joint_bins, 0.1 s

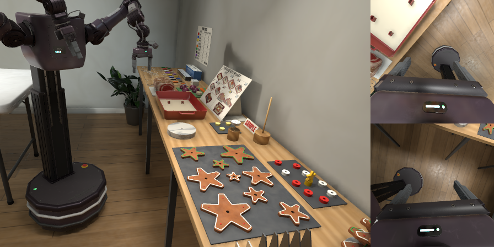R joints 151 47 -111 128 -64 38 -69, 383 -92 355, 18 27 -95, 93 -37 8, 110. L joints -25 133 33 117 -71 34 144, 425 285 255, 0 0 -100, 0 -100 0, 110. Torso joints 768. Base. Camera 1409 -733 555, -49 77 -40, 82 57 10

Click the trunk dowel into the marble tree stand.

124 133 129 126 126 123 154 255 128 128 128 128 128 128 128 255 128 128 128 128
